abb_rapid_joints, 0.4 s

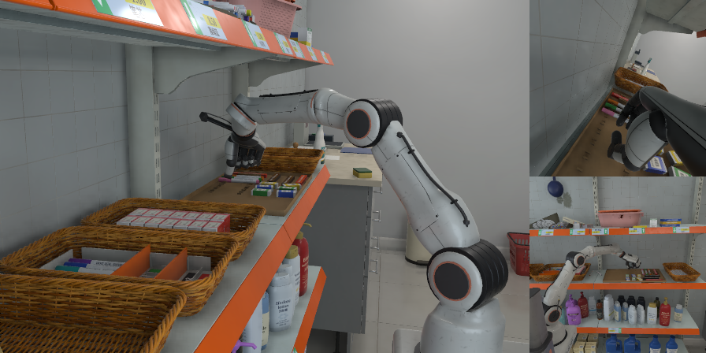R joints 34 35 61 -55 57 61, 691 -535 43, 28 -18 -95, 1 -98 19, 2, tips 25 50 155, 25 85 157, 9 61 105, -14 57 94, -30 56 85. Torso joints 404. Base. Camera 227 1009 357, 22 -96 -19, -97 -23 1
MoveAbsJ [33.8,34.7,61.0,-55.0,57.1,61.4], vmax, fine, tool0;
g_MoveTo 2.2;
Set_thumb [24.5,49.6,154.7];
Set_index [25.3,84.6,156.7];
Set_middle [9.3,61.4,105.2];
Set_ring [-14.0,57.0,94.0];
Set_little [-30.1,55.8,84.8];
Set_torso [403.8];
Set_base [0.0,0.0,0.0];

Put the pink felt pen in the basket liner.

MoveAbsJ [38.9,42.9,50.4,-50.2,53.7,55.8], vmax, fine, tool0;
Set_thumb [24.6,49.4,154.7];
Set_index [25.3,83.8,156.5];
Set_middle [9.2,61.6,105.5];
Set_ring [-14.2,56.7,93.5];
Set_little [-29.7,55.6,84.6];
